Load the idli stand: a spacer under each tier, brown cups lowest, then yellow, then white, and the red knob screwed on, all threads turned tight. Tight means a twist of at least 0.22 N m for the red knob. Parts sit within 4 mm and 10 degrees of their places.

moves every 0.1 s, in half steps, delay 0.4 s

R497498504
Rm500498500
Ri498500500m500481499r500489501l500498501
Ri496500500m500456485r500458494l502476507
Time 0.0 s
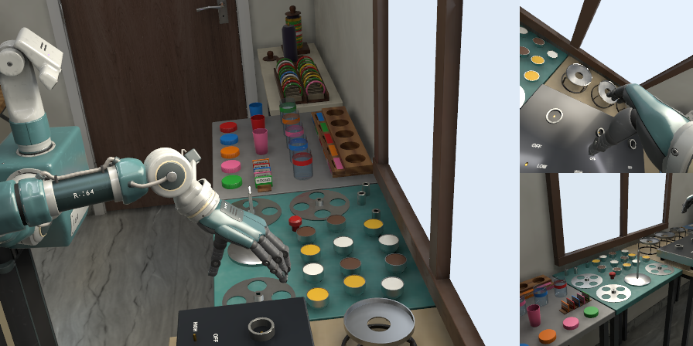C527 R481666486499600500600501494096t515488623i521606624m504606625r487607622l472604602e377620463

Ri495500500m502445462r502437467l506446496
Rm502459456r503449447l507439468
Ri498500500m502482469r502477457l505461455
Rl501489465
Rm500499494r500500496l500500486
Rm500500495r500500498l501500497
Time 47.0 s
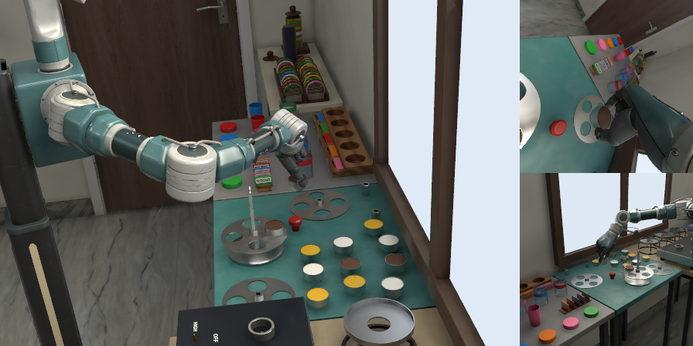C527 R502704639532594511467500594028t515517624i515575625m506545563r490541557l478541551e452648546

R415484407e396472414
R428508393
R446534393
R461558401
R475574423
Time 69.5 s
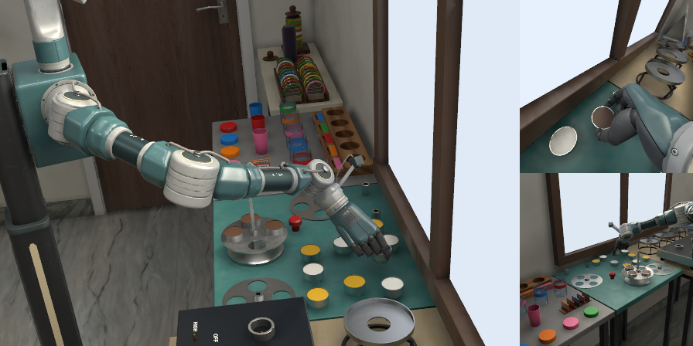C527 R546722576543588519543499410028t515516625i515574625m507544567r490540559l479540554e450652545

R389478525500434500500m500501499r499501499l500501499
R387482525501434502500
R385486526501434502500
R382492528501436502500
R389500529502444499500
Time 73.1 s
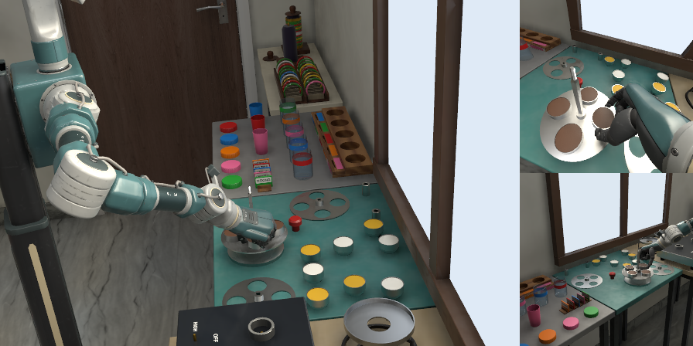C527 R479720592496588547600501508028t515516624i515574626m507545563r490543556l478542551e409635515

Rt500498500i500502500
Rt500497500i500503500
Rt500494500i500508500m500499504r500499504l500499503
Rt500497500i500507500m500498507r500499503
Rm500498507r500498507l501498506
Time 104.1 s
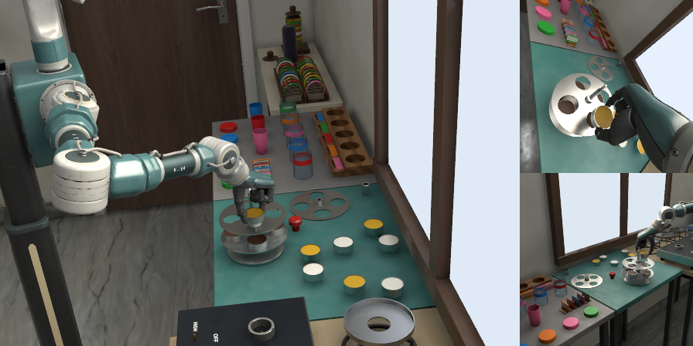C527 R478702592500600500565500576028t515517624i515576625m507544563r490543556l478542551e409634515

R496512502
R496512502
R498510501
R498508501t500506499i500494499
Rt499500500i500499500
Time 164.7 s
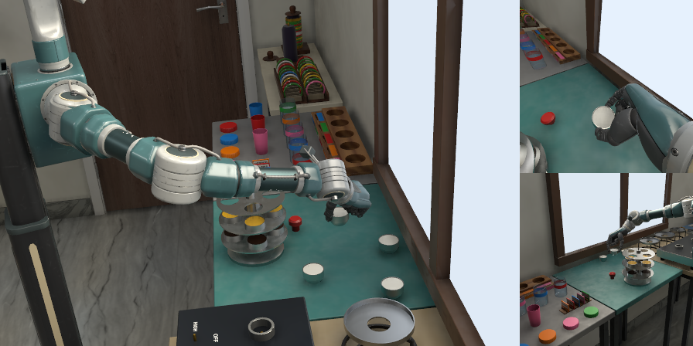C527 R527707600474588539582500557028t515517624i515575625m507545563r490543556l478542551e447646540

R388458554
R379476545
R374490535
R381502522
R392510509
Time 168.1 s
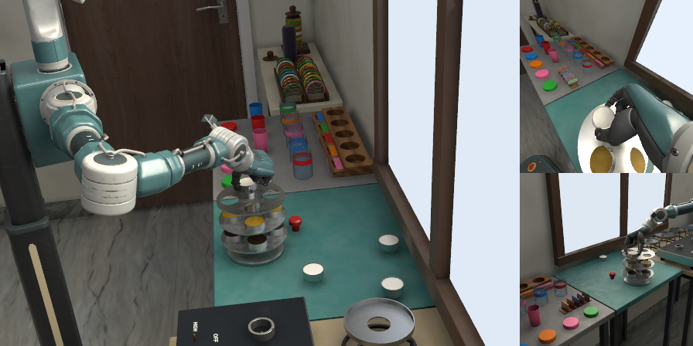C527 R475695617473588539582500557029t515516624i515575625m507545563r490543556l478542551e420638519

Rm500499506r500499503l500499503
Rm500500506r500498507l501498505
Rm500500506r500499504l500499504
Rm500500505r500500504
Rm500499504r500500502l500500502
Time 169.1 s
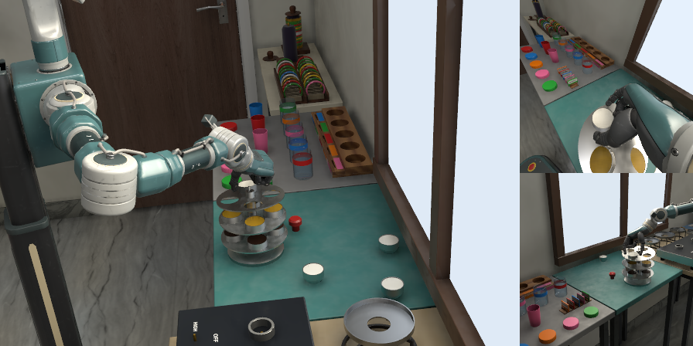C527 R475695617473588539582500557039t515509624i515583625m507544573r490541564l478540557e420638519

R498496501l501499501
R506482499500502500500
R520468496500506500500i500501500
R542464494500524500500
R559472496498544501500i500501500
R566484497498560501500
R566496497500566500500
R562506497500570500500
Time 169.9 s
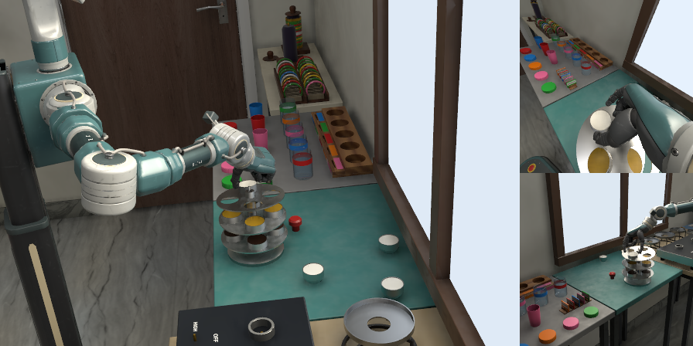C527 R477692616474588539583500555039t515509624i515583625m507543574r490540566l479539560e420638519

R557510497499570498500
R554512496499570498500
R554514494499570498500
R553514493499570498500e563492542
R551516494499570498500e568488552
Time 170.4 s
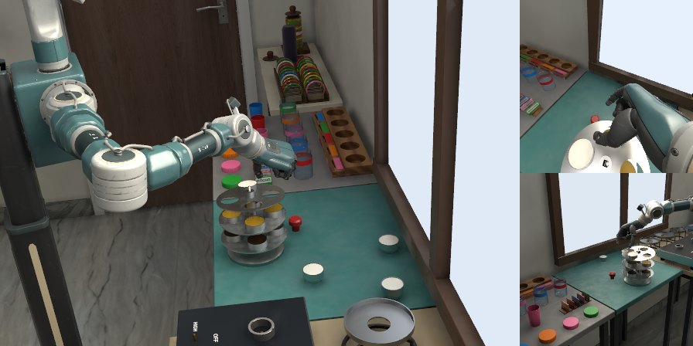C527 R494689615494588546599501511039t515509624i515584625m507543574r490540566l479539560e425638522

R552516491499570498500
R551522489498570501500
R556524486498570501500
R560526485500568500500
R570532479499564498500
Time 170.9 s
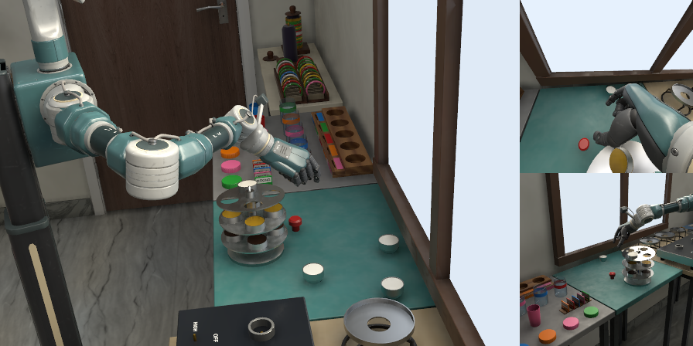C527 R509692613522588542588500453039t515509624i515584625m507543574r490540566l479539560e439637532

R580540472499556498500e547516572
R592552461500534500500
R599556452
R592564447
R577564453
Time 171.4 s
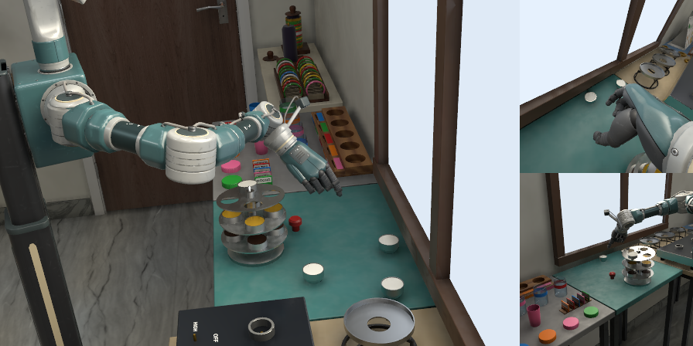C527 R525699608541588523548501412039t515509624i515584625m507543574r490540566l479539560e455641549

R552554470
R528538485
R512522496499498498500
R504510498
hold
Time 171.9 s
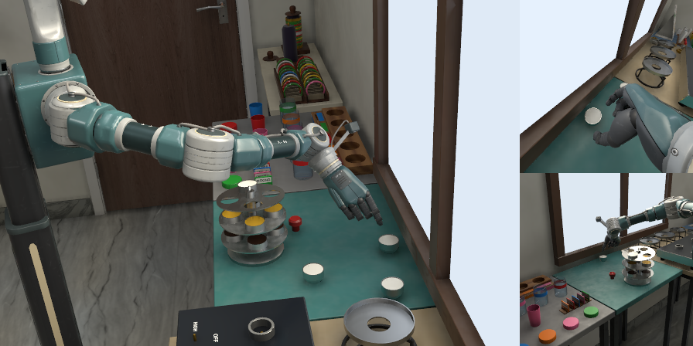C527 R548714597543589516533501406039t515509624i515584625m507543574r490540566l479539560e460647560

hold
hold
hold
hold
R501514502
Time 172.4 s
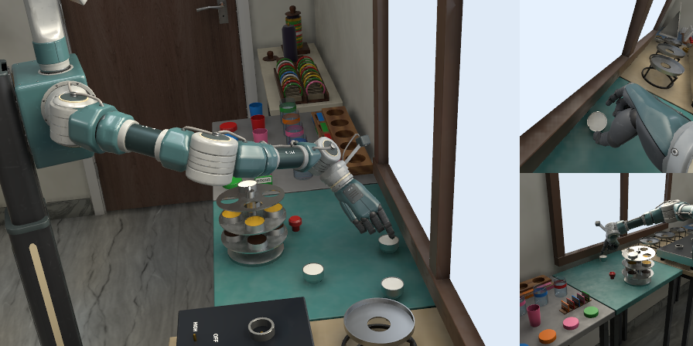C527 R553720595544589516534500406039t515509624i515584625m507543574r490540566l479539560e461650562

R505530504499502498500e506512524
R507540505
R509538504t500503500i500497500
R506532503t500505500i500495500
R504522503i500495500
Rt500504500i500495500
R498502501t500504500i500495500
Ri500495500
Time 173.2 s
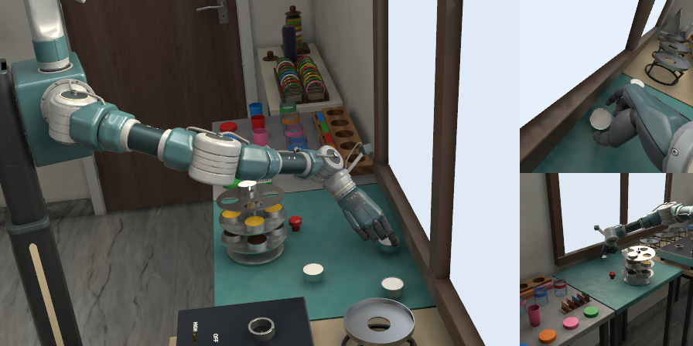C527 R555727595544588515533500406039t515510624i515584625m507543574r490540566l479539560e462653567

Rt500499500i500498500
Rt501503500i501496500l500500499
Rt501508499i501492499m500500498r500500498l500500498
Rt501512498i501489498m500500497r500500497l501500497
Rm500500497
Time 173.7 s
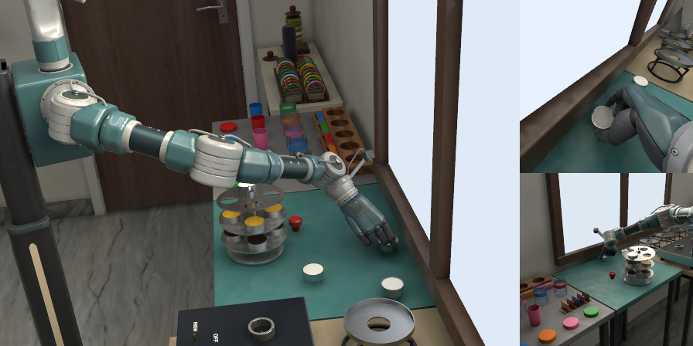C527 R555730595544588515533500406030t515515624i515576626m507543574r490540566l479539560e462655569

Rt500513499i501488498m500500497r500500497l501500497
R491490500m500500497r500500497
R482474500m500500497l500500497
R465454498500492500500m500500497r500500497
R448436496500480500500
R428424492500464500500t501512498m500500497r499501497l500501498e459448400
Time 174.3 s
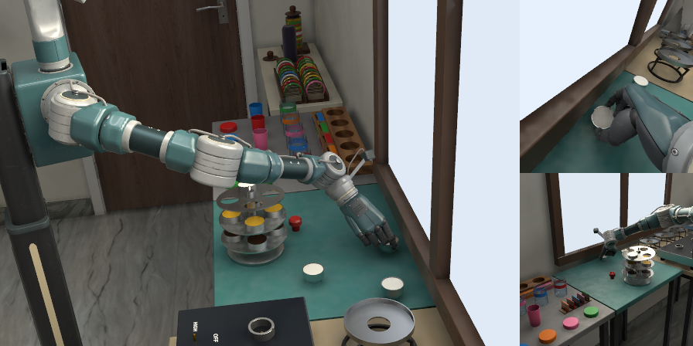C527 R555730595544588515533500406028t515516624i515575625m507543570r491540563l480539557e462655569

R414416491500452500500
R402414490500440500500
R401416491500434500500m500501498r500501499l500501499
R403420492501432502500
R407424495501430502500
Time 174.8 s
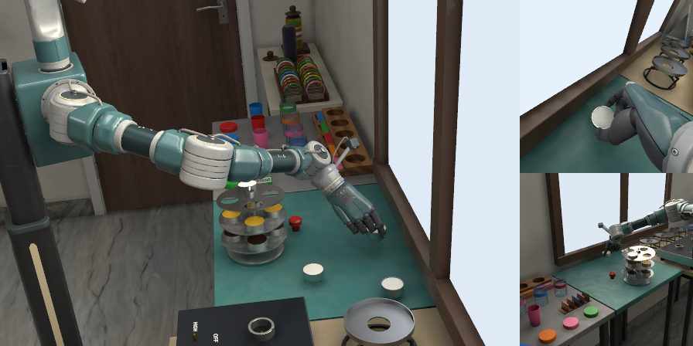C527 R546719595542588521545500410027t514517625i515575625m507543566r491540559l479539553e457648555

R407428495500430500500m500501499r500501499l500501499
R404432494500430500500
R400434494500430500500
R396434496501430502500r499501499
R394442497500434500500
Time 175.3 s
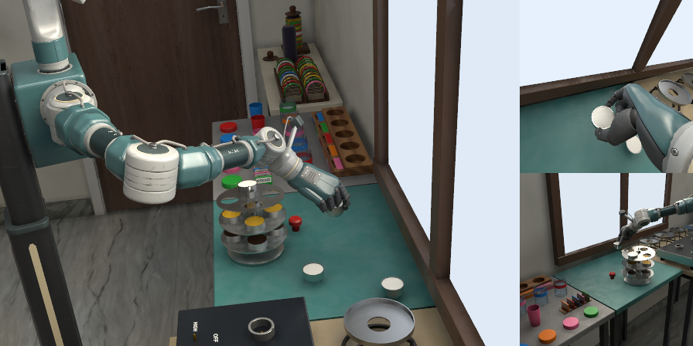C527 R522699593525588539584500446028t514517624i515575625m507544563r490541557l478541551e434639528

R394452497502440499500
R403476497503450501500e425510483
R419500497503462501500e443512490
R445520499501472502500e465508494
R471528501500480500500e486502498
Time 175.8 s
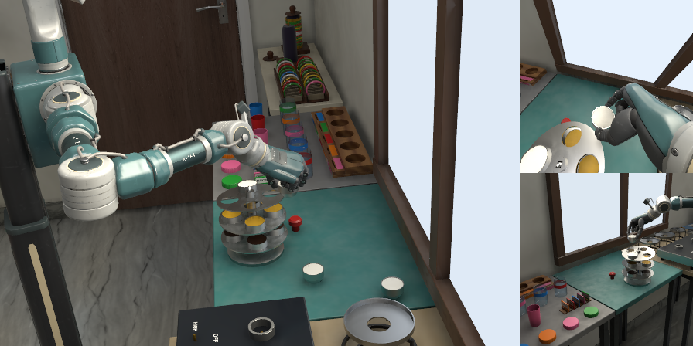C527 R497683592500589546600500501028t514517624i515575625m507545562r490542556l478542551e409637515

R489528501500488500500
R496518502
R496508502501498502500
hold
hold
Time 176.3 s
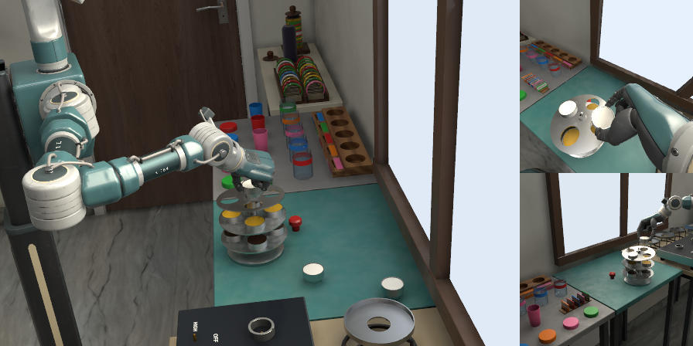C527 R479683591486589544595500531028t514517624i515575625m507545562r489542556l478542551e397639512

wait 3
R499500503
R498504505
R498508505
R497510506
R498510505
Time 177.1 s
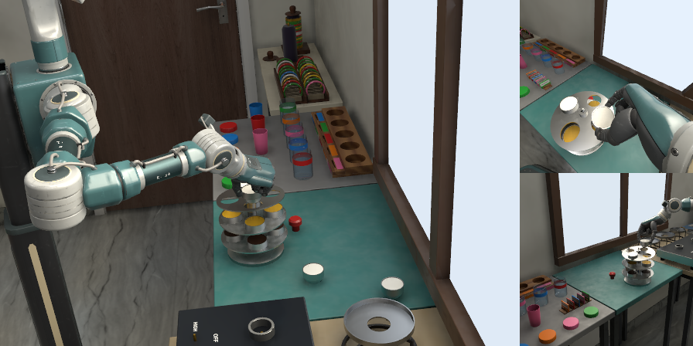C527 R479686591484588544594500534028t514517624i515575625m507545562r489542556l478542551e397639513

R498510505
R497510504
R497510504
R496510502
R498510501
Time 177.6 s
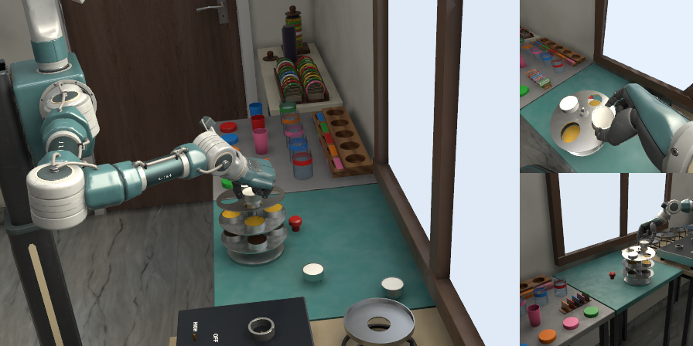C527 R479688592484588544594500534028t514517624i515575625m507545562r489542556l478542551e398639513

R498512501
R498512501
R498510501
R498510501t502512498r500501500
R496510502
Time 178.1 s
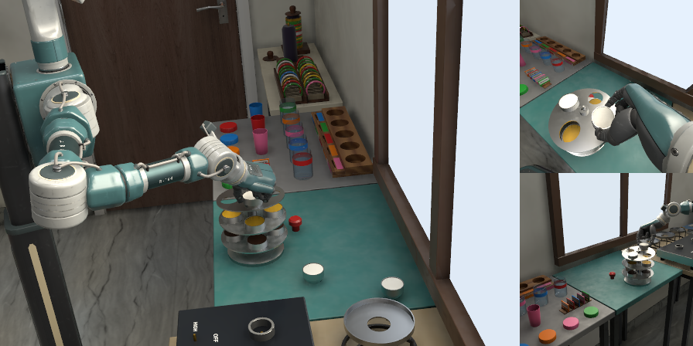C527 R479691592484588544594500534028t514517624i515575625m507545562r489542556l478542551e399638513

R496510502
R497508504t501506499i501494499
R499504503t499500500i500499500r500499500
Rt499499500i500501500
Rt500499500i500502500
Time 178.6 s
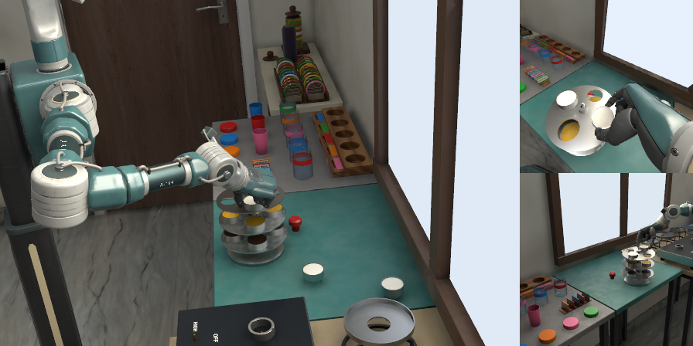C527 R479694592484588544594500534028t515517624i515575625m507545562r490543556l478542551e399638513

Rt500498500i500502500
Rt500497500i500503500
Rt500494500i500506500m500499504r500499503l500499503
Rt500496500m500498507r500499504
Rm500499508r500499508l501498506
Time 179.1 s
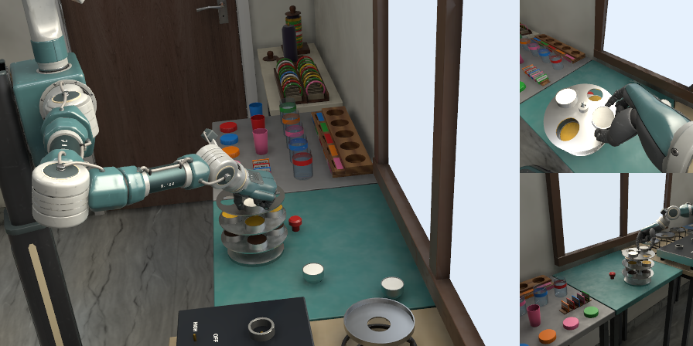C527 R479695592484588544594500534032t515514624i515577625m507545562r490542556l478542551e400638513

Rm500500507l501499503
Rm500500505
Rr500500502l500500502
Rr500500502
hold
Rl500500502
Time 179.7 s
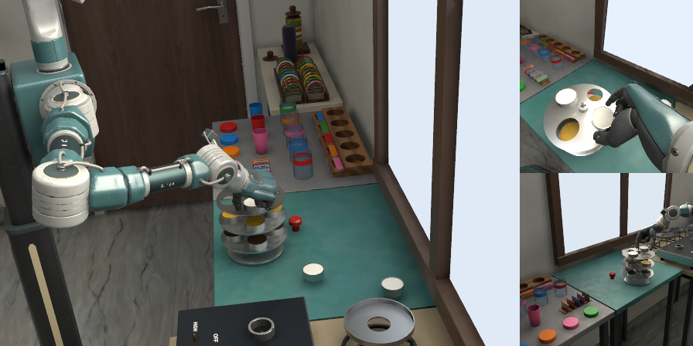C527 R479695592484588544594500534039t515509624i515583625m507544571r490541563l478539556e400638513

hold
Rl501500501
R498496501
R506484495
R518474484i500501500
R545472470494496497500
R569480459486490494500i500501500
R593492453477484490500
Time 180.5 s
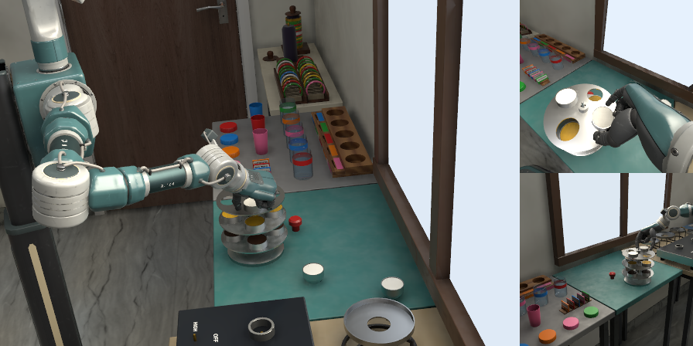C527 R479695592484588544594500534039t515509624i515583625m507543574r490541566l479539559e400638513

R603506451470480486500
R606518449467478484500
R605526450466478482500
R603532451464476478500
R602536453465474476500
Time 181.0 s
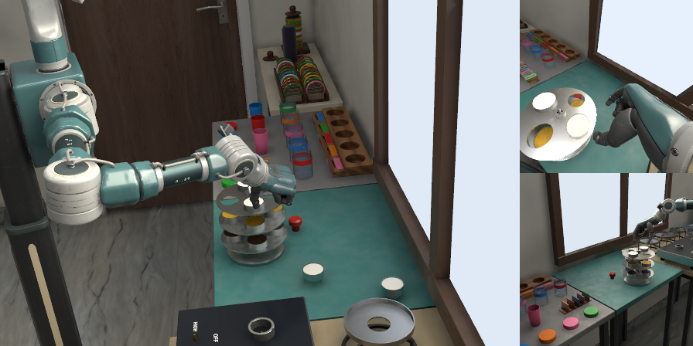C527 R492690583485592536592500539039t515509624i515584625m507543574r490541566l479539559e407638515

R600542454465474473500
R598546455467476472500e568504543
R596552454467476472500e564512550
R594554455470478473500e565520554
R582560459476482476500
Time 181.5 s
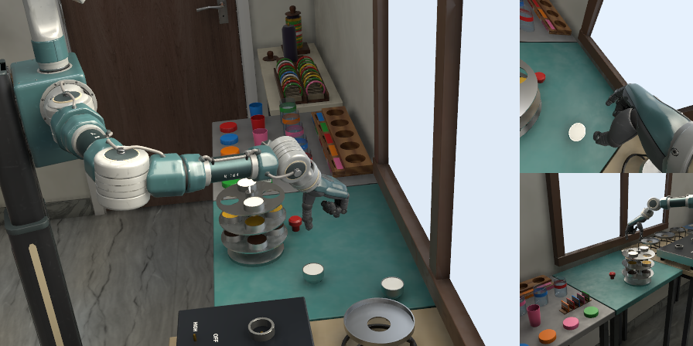C527 R519698569495600506582500557039t515509624i515584625m507543574r490541566l479539559e427637523

R570558466482486478500
R544550477487490484500
R521538489493494490500
R507522496495496496500
R500510500498498496500
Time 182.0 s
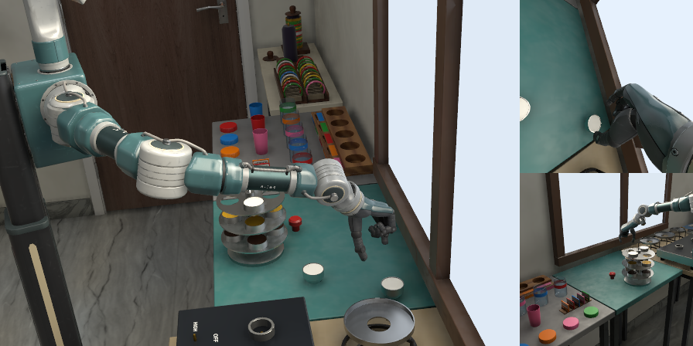C527 R545711557517597483569500572039t515509624i515584625m507543574r490541566l479539559e443641535

hold
hold
hold
hold
hold
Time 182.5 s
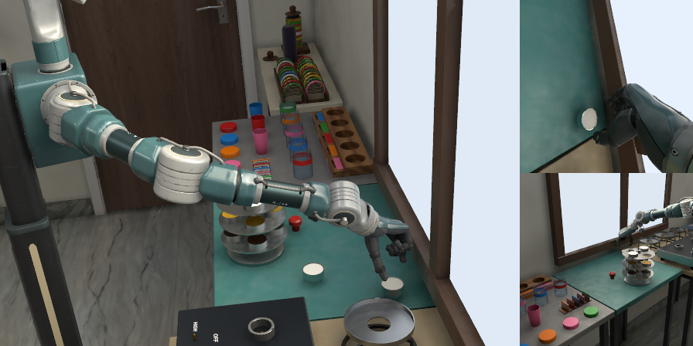C527 R552720554526594478565500576039t515509624i515584625m507543574r490541566l479539559e448647542

R494512501
R493528499498500501500
R493540499
R495540503t500503500i500497500
R495532503t500505500i500495500
R495522503499500498500i500495500
Rt500504500i500495500
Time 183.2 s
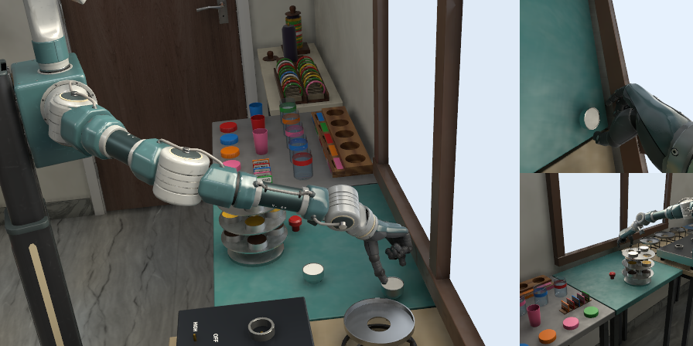C527 R551722553526594478565500576039t515509624i515584625m507543574r490541566l479539559e448649542

R495502503t500503500i500495500
R496496502t500503500i500495500
Rt500504500i500495500
Rt500502500i500498500
Rt501506499i501494499m500500499r500500498l500500499
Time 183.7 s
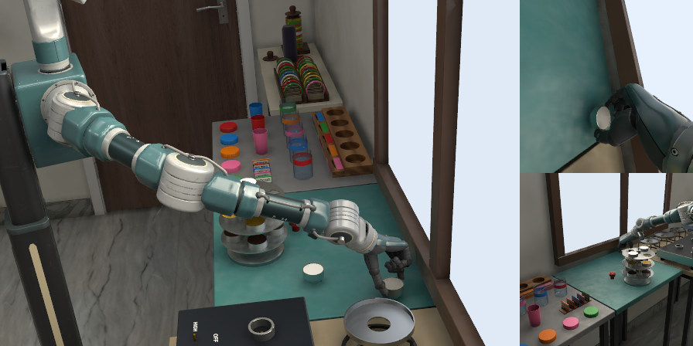C527 R551730553526594477565501576032t515514624i515579625m507543574r490541566l479539559e449653544

Rt501511498i501490498m500500497r500500497l500500497
Ri501489498
Rt500512498i501488498m500500497r500500497l501500497
Rm500500497r500500497
Rm500500497l501501498
Rt501512499m500500497r500500497l500500498
R495496503
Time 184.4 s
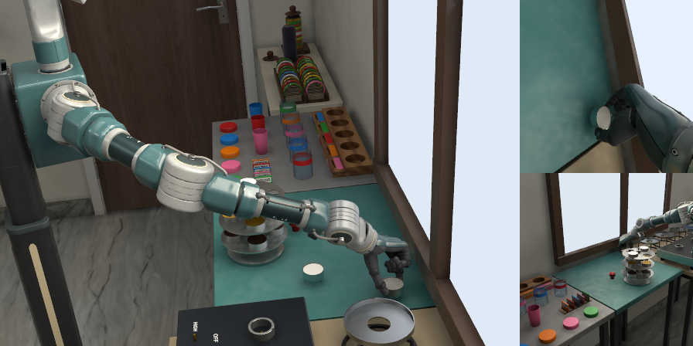C527 R551730553526594477565500576028t515516624i515575625m507543571r490541563l479539556e449653544

Rm500500497r500501497l500500498
hold
hold
R494476505m500501498r500501498l500501499
R489454508502500499500e493474483
R475426517502494499500e481454467
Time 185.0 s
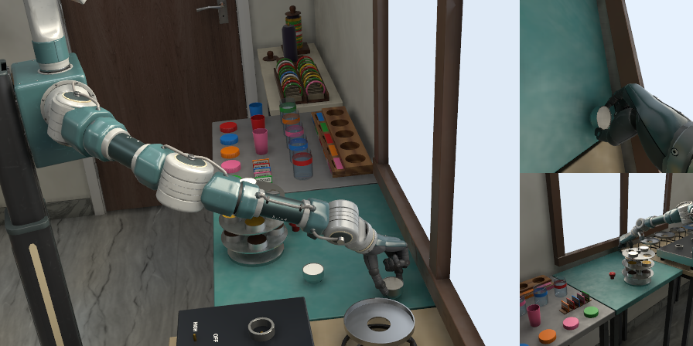C527 R551730553526594477565500576027t515517624i515575625m507544566r490541558l479540553e449653544

R459412530500486500500
R440404549500476500500
R424406562500470500500
R414414572500466500500
R408422578501464502500
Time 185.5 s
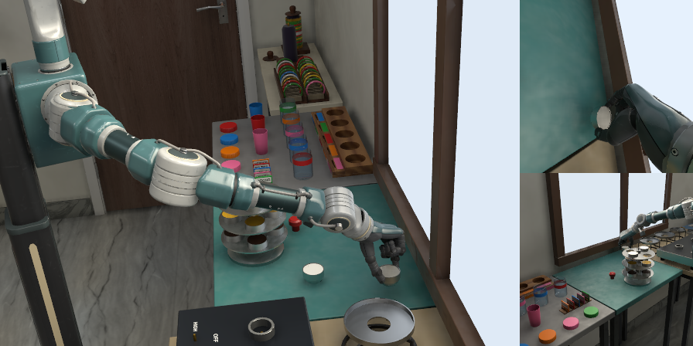C527 R549720556527594479563500578028t515517624i515575625m507545563r490542556l478541551e447647540

R403432582501462502500
R401438586501460502500
R397444588501460502500
R395452589501460502500
R396458591501462502500
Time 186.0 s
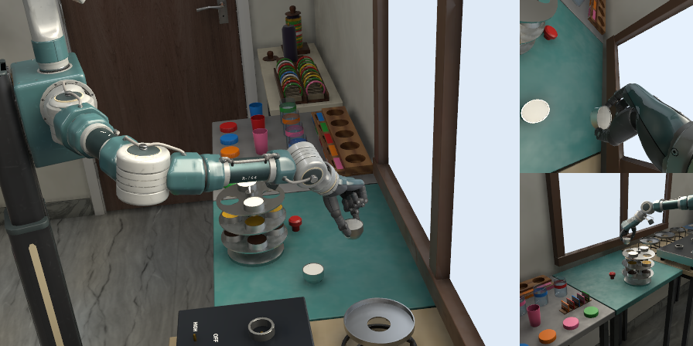C527 R530699572532594486540500592028t515517624i515575625m507545563r490542556l478541551e434638527

R396468591501466502500
R404480584501472502500
R416494573501476502500
R441508551500484500500
R464518530500490500500
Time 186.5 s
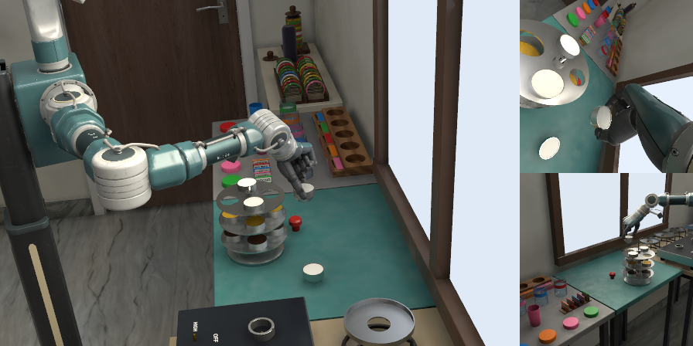C527 R505687594535594497508500600028t515517624i515575625m507545563r490542556l478541551e425637522

R482516514
R492508506
R496502505t500512498m500501499r499501499l500501499
hold
hold
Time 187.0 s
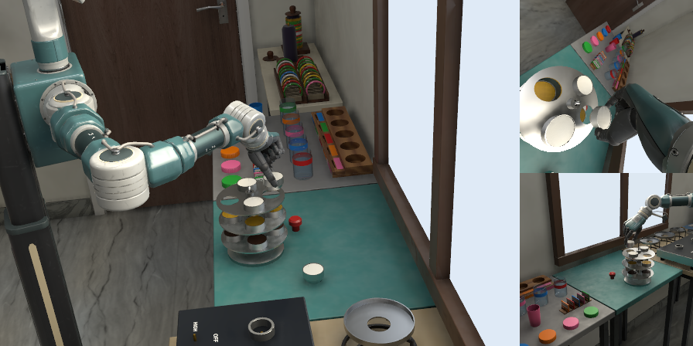C527 R490687607535594502493500600028t515517624i515575625m507545563r490542556l478541551e424637522

hold
hold
hold
hold
R498500501
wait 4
R494502501
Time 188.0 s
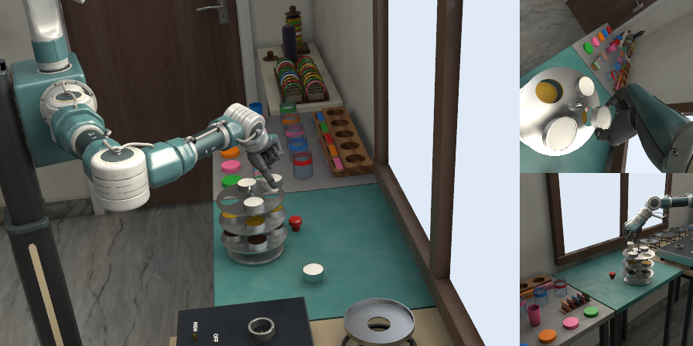C527 R489688608534594503493500600028t515517624i515575625m507546562r489543556l478542551e425637522

R491506500498500501500
R491508500
R492508502
R492508502
R494510501
R496510500
R498510501
R498508501
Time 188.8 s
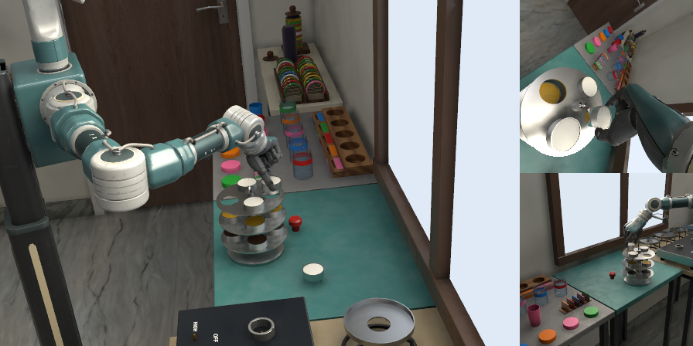C527 R488690607534594502493501600028t515517624i515575625m507546562r489543556l478542551e424637522

R496510502
R496510502
R496510502t499509499i501491499
Rt500503500i501497500
Rt500499500i500501500
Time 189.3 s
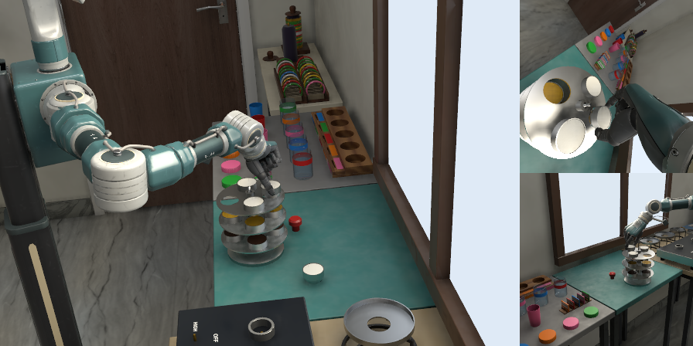C527 R488693607534594502493501600028t515517624i515575625m507546562r489543556l478542551e424638521

Rt501499500i500501500
Rt501498500i500502500
Rt500498500i500502500
Rt500495500i500506500m500499502r500499501l500499501
Ri500506500m500498506r500499502
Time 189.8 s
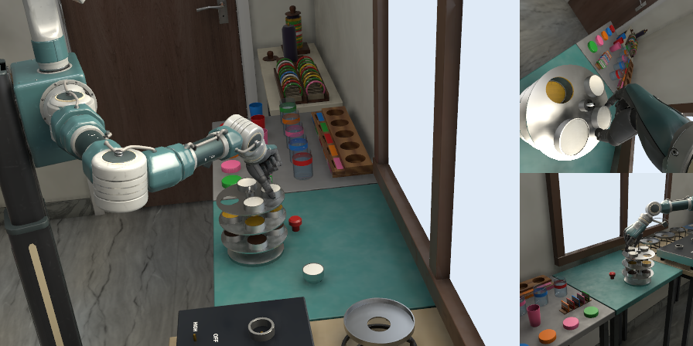C527 R488695607534594502493501600030t514516624i515576625m507546562r489543556l478542551e424638522

Rm500498507r500498506l501498505
Rm500499507r500499504l501499504
Rm500500506l501499506
Rr501498503
Rr501498503l501499504
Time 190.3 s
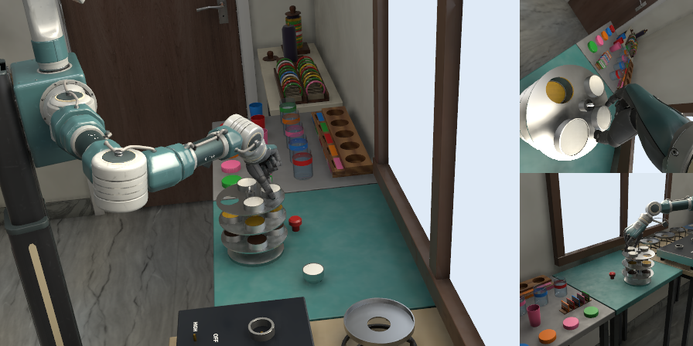C527 R488695607534594502493501600037t515511624i515582625m507544565r490542557l478541551e424638522

Rr500499503l500500502
Rl500500501
Rr500501501
Rm500500501r500501501
Rr500501501
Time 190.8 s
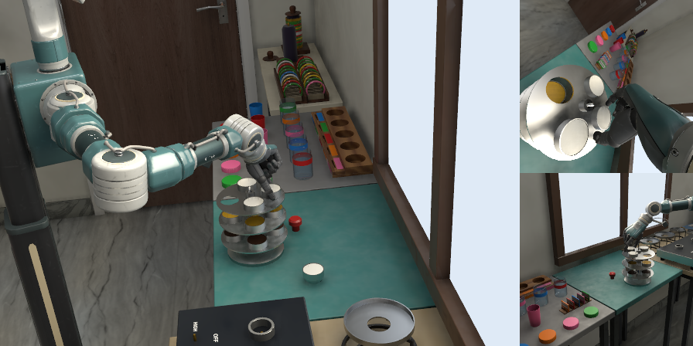C527 R488695607534594502493501600039t515510624i515583625m507543573r490539563l479539558e424638522

R501490502r500500501
R504474500r500500501
R515464494t500499500i500501500
R531468486
R553490472i500501500
R569518455500498500500
R571546438499494507500
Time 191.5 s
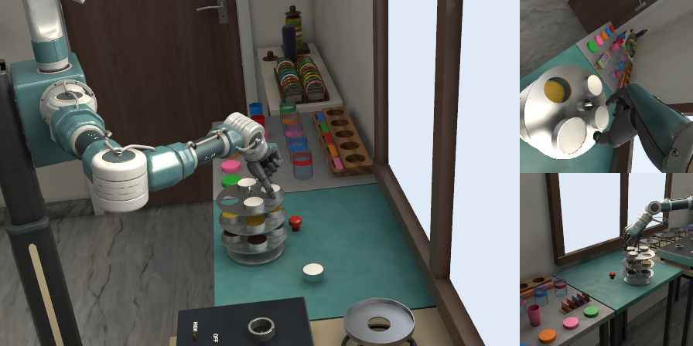C527 R489693607534594502493501600039t515510624i515583625m507543574r490540566l478539559e424638522

R565562425498486517500
R552572418495480525500
R539578414493474531500
R525576415492474531500e564522552
R513570421491476530500
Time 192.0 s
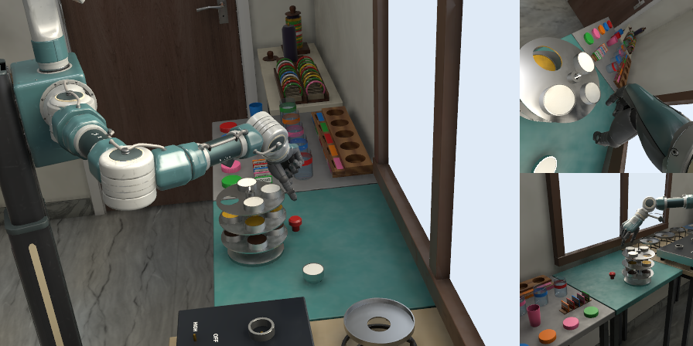C527 R502693598532595503491500600040t515509624i515584625m507543574r490540566l478539559e428638524

R503556437492484520500
R496544457493490513500
R494526476497494506500
R495512491
R496504497498500501500
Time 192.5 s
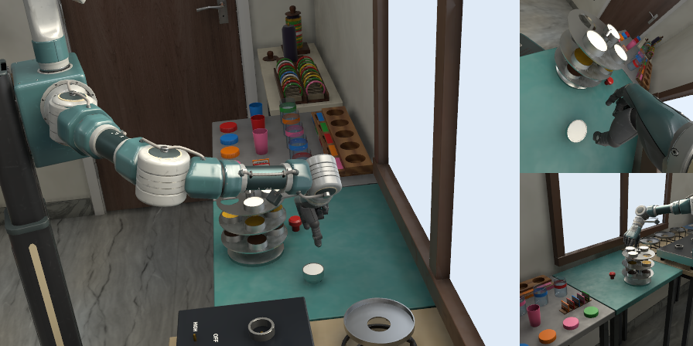C527 R511712577507600502471500596040t515509624i515584625m507543574r490540566l478539559e442643535

hold
R498498501
hold
hold
hold
